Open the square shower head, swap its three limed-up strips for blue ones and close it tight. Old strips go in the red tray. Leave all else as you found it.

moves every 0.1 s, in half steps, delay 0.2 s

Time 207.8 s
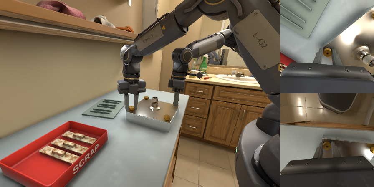C518 R549562397500600500483500402024e619477422 L496562379500600500592500540024e549467333

R503500500500500500495
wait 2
R503500500500550500500 L500498497500550500500
R503500500500600500500 L500498497500600500500
R503500500500618500500 L500498497500618500500
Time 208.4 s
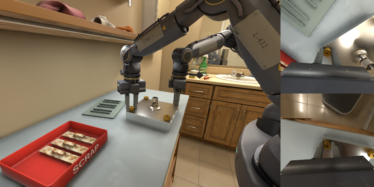C518 R549562397500600500480500402024e619477421 L496562379500600500593500538024e548468332

R503500500500620500500 L500498497501618502500
R503500500500622500500 L500498497501620502500
R503500500500624500500 L499498498498622501500
R503500500502622499500 L499498498498624501500
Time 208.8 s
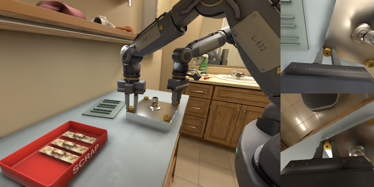C518 R549562397500600500413499451024e619472415 L496562379500600500589500454024e544468327

R503500500502618499500 L499498498501620502500
R503500500500622500500 L499498498501622502500
R503500500500618500500 L499498498501618502500
R504500499500622500500 L500498500501622502500
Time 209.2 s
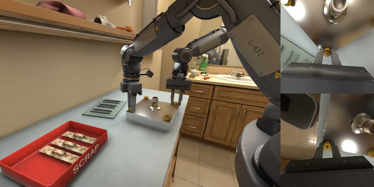C518 R549562397500600500408500538024e619467408 L496562379501600500519500402024e540470322

R504500499500622500500 L500498500501622502500
R504500499500620500500 L500498500501620502500
R504500499500620500500e493490473 L500498500501622502500e475516479
R503500500500618500500 L500498500501620502500
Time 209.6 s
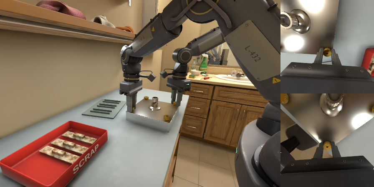C518 R549562397499600500473500596024e618464401 L496562379501600500435500424024e536472318

R503500500500622500500 L500498500501622502500
R503500500500620500500 L500498500501620502500
R503500500500618500500 L500498500501618502500
R503500500500620500500 L500498500501620502500
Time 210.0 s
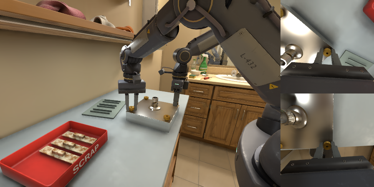C518 R549562397500600500559500581024e617462394 L496562379501600500400501504024e531475314

R503500500500620500500 L501498502501620502500
R503500500500620500500 L501498502501620502500
R503500500500620500500 L503498500501620502500
R503500500500620500500 L503498500501620502500e479522485
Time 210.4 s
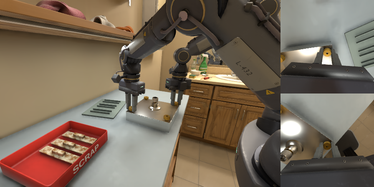C518 R549562397500600500600500505024e615461385 L496562379501600500440501580024e528478311

R503500500500610500510 L502498499501610502510
R504500499502568499500 L502498499501568502500
R504500499502524499500 L502498499501524502500
hold
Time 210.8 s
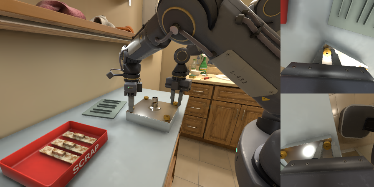C518 R549562397500600500571500430024e613461377 L496562379500600500519500598024e524482309

R503500500 L502498499500500500500
hold
R503498500500492500500 L504500502500492500500
R503498500500450500500 L504498502500450500500
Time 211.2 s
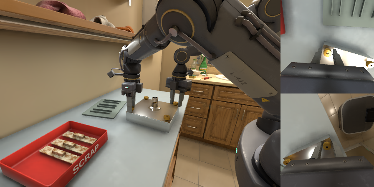C518 R549562397500600500568500427034e613461377 L495562378500600500524500597034e524482309

R503498500498406501500 L503498500500406500500
R503498500498382501500 L503498500500382500500
R503498500500380500500 L503498500500380500500
R502498499500382500500 L502498499500382500500
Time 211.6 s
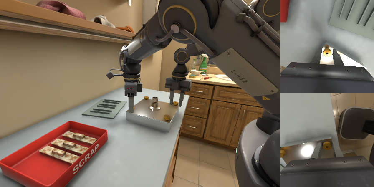C518 R549562397500600500594500466034e615461384 L495562379500600500476500597034e527479311

R502498499500382500500 L502498499500380500500e512490513
R503500500500382500500 L503498500500380500500
R503500500500380500500 L503498500500382500500
R503498500500380500500 L503498500500380500500
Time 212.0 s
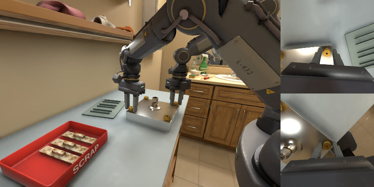C518 R549562397500600500586500552034e616462392 L496562379500600500409500542034e530476314

R502498499500380500500 L503498498500378500500
R502498499500382500500 L502498499500382500500
R503498500500382500500 L503498500502384499500
R503500500500380500500 L503498500502380499500
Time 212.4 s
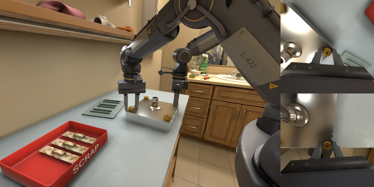C518 R549562397500600500512500599034e618464400 L496562379500600500411500455034e534472317

R502500499500382500500 L502496499500380500500
R502500499500382500500 L502498499500380500500
R503498500500382500500 L503498500500382500500e513496518
R503498500500378500500 L503498500500380500500
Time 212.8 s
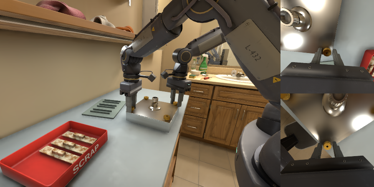C518 R549562397500600500431500572034e618467408 L495562379500600500478500402034e539470322

R502500499500380500500 L502498499502380499500
R502500499500380500500 L502498499502380499500
R502498499500380500500 L502498499500380500500
R503498500500382500500 L503498500500382500500
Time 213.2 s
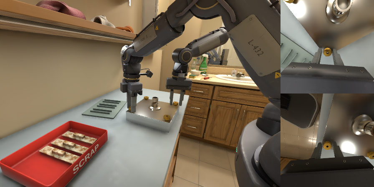C518 R549562397500600500400500490034e619471415 L496562379500600500563500422034e543468326

R503500500500384500485 L503498500500382500485
R502500499500380500500 L502500499500380500500
R502498499500388500500 L502500499500388500500
R502498499500430500500 L502498499500432500500
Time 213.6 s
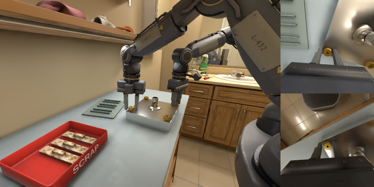C518 R550562397500600500445500416034e619476421 L496562379500600500600500501034e548468332

L500498497500474500500
hold
R502500499500500500500
hold
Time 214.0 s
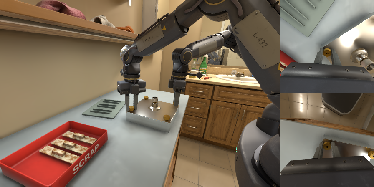C518 R549562397500600500484500401024e619478423 L496562379500600500591500542024e549467334

hold
R502500499500550500500 L502498499500550500500
R502500499500600500500 L502498499500600500500
R503500500500618500500 L502498499500618500500e472504471
R503500500500620500500 L500498497501620502500
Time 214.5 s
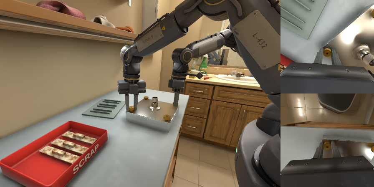C518 R549562397500600500451500413024e619476420 L496562379500600500600500507024e547468331

R503500500500620500500 L500498497501618502500
R503500500500622500500 L500498497500620500500
R503500500502622499500 L500498497498622501500
R503500500502618499500 L499498498500620503500
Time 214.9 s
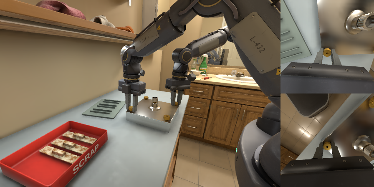C518 R549562397500600499401499485024e619470414 L496562379501600500568500426024e542468326

R506500501500620500500 L499498498501620502500
R506500501500620500500 L500498500501620502500
R506500501502620499500 L500498500501620502500
R506500501500618497500 L500498500501618502500
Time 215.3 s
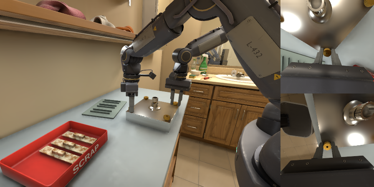C518 R549562397499600500427499568024e618466407 L496562379500600500484500401024e538470321

R506500501499622498500 L500498500501622502500
R504500499500622500500 L500498500501620502500
R504500499500620500500 L500498500501620502500e476518481
R504500499500618500500 L500498500501620502500
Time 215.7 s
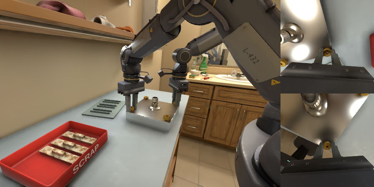C518 R549562397500600500507500600024e617463399 L496562379500600500413500450024e534472317

R504500499500618500500 L500498500501618502500
R504500499500620500500 L500498500501620502500
R504500499500620500500 L503498500501620502500
R504500499500618500500 L503498500501618502500
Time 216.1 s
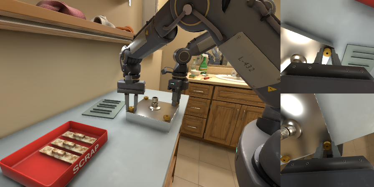C518 R549562397499600500582500557024e616461391 L496562379501600500407501537024e530476313

R504500499500620500500e491500467 L503498500500620503500
R504500499500620500500 L503498500501620502500
R504500499500620500500 L503498500501622502500
R504500499500612500510 L503498500501614502510
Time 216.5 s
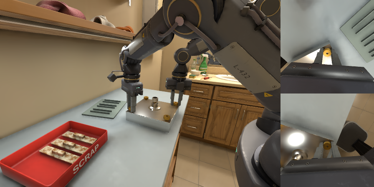C518 R549562397499600500596501472024e615461383 L496562379500600500470500595024e527479311

R504500499500570500500 L502498499500570500500e486518491
L502498499500524500500
R504500499500504500500
L504498502
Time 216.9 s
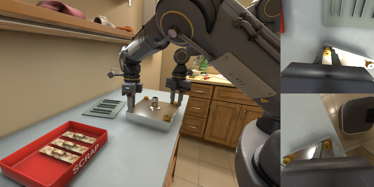C518 R549562397500600500568500427034e613461377 L495562378500600500524500597034e524482309

hold
R502498499500490500500 L503498500500492500500
R502498499500450500500 L503498500500450500500
R503498500500406500500 L503498500500406500500
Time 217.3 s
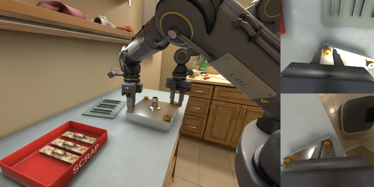C518 R549562397500600500570500428034e613461378 L495562379500600500521500598034e524482309

R504498502500384500500 L503498500500384500500
R503500500500380500500 L503498500500380500500
R502498499500382500500 L502498499500382500500
R503498500500380500500 L502498499500380500500
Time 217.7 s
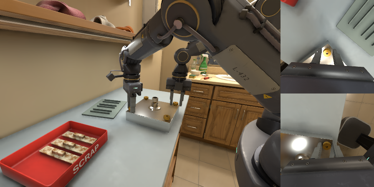C518 R550562397500600500600500498034e615461386 L496562379500600500446500584034e527478311

R503498500500380500500 L503498500500380500500
R503500500500380500500 L503498500500378500500e513490515
R502500499500382500500 L502498499500380500500
R502498499500382500500 L503498498499382498500
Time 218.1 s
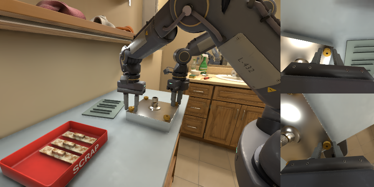C518 R550562397500600500563500578034e617462395 L495562379500600500400500510034e531475314

R503498500500380500500 L503498500500382500500
R503498500500382500500 L503498500500382500500
R502500499500380500500 L503498500500380500500
R502500499500382500500 L502496499500382500500
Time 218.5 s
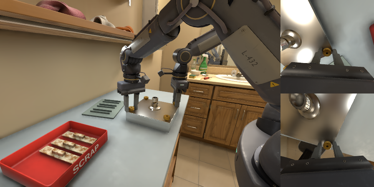C518 R550562397500600500479500598034e618465403 L496562379500600500430500429034e535472318

R503498500500382500500 L502498499500382500500
R503498500500382500500 L502498499502382499500
R503500500500380500500 L503498500500380500500e513494518
R502500499500382500500 L502498499500382500500
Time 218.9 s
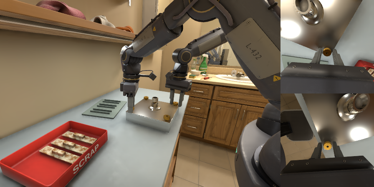C518 R550562397500600500410500544034e619468410 L496562379500600500512500401034e540470323

R502498499500380500500 L502498499500380500500
R502498499501384502500 L503498500500382500500
R503500500501382502500 L503498500500382500500
R503500500500382500489 L502500499500382500489
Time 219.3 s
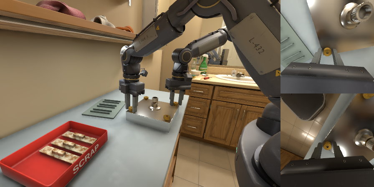C518 R549562397500600500409500458034e619472416 L496562379500600500585500448034e543468327

R502498499500380500500 L502500499500380500500
R502498499500388500500 L502498499500388500500
R502500499500428500500 L502496499500430500500
L502498499500474500500
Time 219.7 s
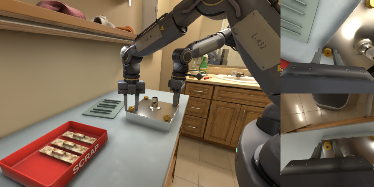C518 R550562397500600500473500404024e619477422 L496562379501600500595499531025e548467333

hold
hold
hold
hold
R502500499500550500500 L502498499501550502500
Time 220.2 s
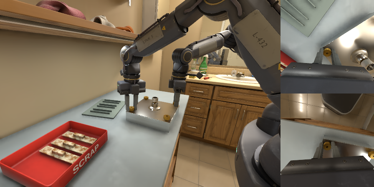C518 R550562397500600500484500401024e619478423 L496562379501600500591499542024e549467333

R502500499500598500500 L502498499501600502500
R502500499500618500500 L502498499500618500500
R503500500500618500500 L502498499498618501500
R503500500500618500500 L502498499501618502500e474508474
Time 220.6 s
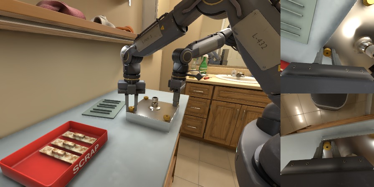C518 R549562397500600500432500427024e619474419 L496562379501600500599500484024e546468330

R503500500502622499500 L502498499500620500500
R504500502502618499500 L502498499500618500500
R504500502500620500500 L502498499500620500500
R504500502500620500500 L500498500501618502500
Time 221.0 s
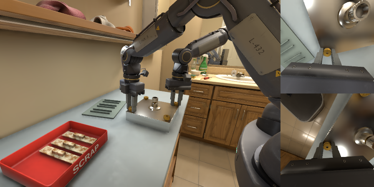C518 R549562396500600500400500507024e619470412 L496562379501600500549500413024e541469324

R506498501500620500500 L500498500501620502500
R506498501502620499500 L500498500501620502500
R506498501500618497500 L502498499500618503500
R507498500499618498500 L502498499500620503500
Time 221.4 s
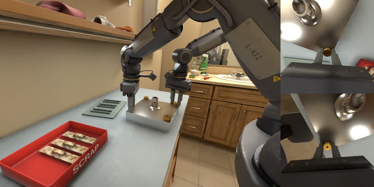C518 R549562397499600500443499582024e618466405 L496562379501600500463500407024e537471320

R507500500500618500500 L502498499500618500500e474518482
R507500500500618500500 L502498499500616500500
R506500498499620498500 L502498499500620500500
R506500498499618498500e492496471 L502498499501618502500
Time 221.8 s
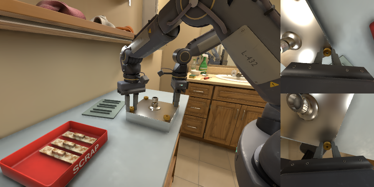C518 R549562397499600500529500596025e617463397 L496562379501600500404501471024e533474316

R506500498500618500500 L502498499501618502500
R506500498500620500500 L502498499498620501500
R506500498499618498500 L502498499498618501500
R504500499499620498500 L503498500501620502500
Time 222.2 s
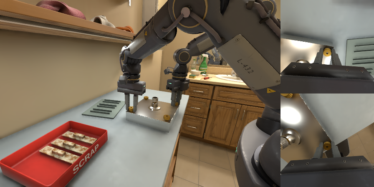C518 R549562397499600500592501539024e616461390 L496562379500600500417500555024e529477313

R504500499499612498490 L503498500501612502490
R504498499500588500490 L503500500500588500490
R503498498500558500490 L503500500500558500490e486516495
R504498499500546500500 L503500500500548500500
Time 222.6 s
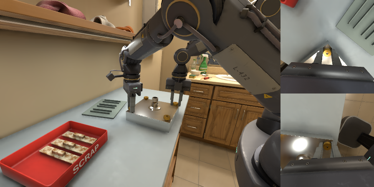C518 R549562397500600500592500461025e614461382 L495562379500600500481500598025e526480310

R504500499500550500500 L504500499501552502500
R504500499500546500500 L504500499501546502500
R503500500500536500500 L504500499500536500500
R503500500500528500500 L502500499500528500500
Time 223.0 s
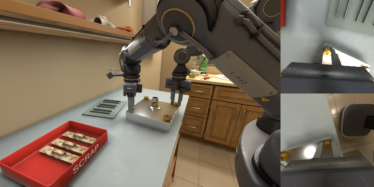C518 R549562397500600500574500432024e613461378 L495562379500600500515500599024e524481309

R503500500500520500500 L502500499500520500500
hold
L504498499500504500500
hold
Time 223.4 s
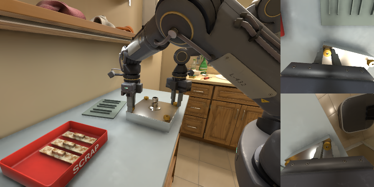C518 R550562397500600500564500423024e613461377 L495562379500600500529500596024e524482308

hold
R502498499500502500512 L502498499500502500512
hold
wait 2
R503500500 L503498500
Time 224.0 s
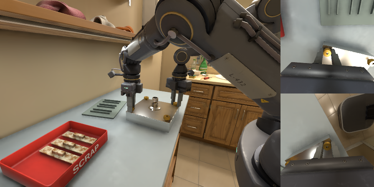C518 R550562397500600500563500423036e613461377 L495562379500600500530500595025e524482308

hold
R503488500 L506486501
R503466500 L506466498
R515438507501500502540 L521448485500500500540
